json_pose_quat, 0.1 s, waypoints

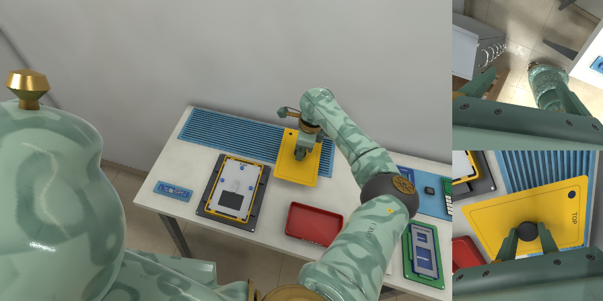R 580 -321 62, -2 1 -100, 98 -18 -2, 36. L 388 323 132, 0 0 -100, 0 -100 0, 110. Base. Camera 64 -167 751, 58 9 -81, 14 -99 -1
{"right": {"position": [0.580, -0.321, 0.062], "rotation": [0.008, -0.767, -0.641, 0.005], "gripper": 0.036}, "left": {"position": [0.388, 0.323, 0.132], "rotation": [0.000, -1.000, 0.000, 0.000], "gripper": 0.110}, "base": [0.000, 0.000, 0.000]}

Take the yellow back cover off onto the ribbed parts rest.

{"right": {"position": [0.601, -0.349, 0.049], "rotation": [-0.001, -0.768, -0.641, 0.003], "gripper": 0.027}, "left": {"position": [0.388, 0.323, 0.131]}}
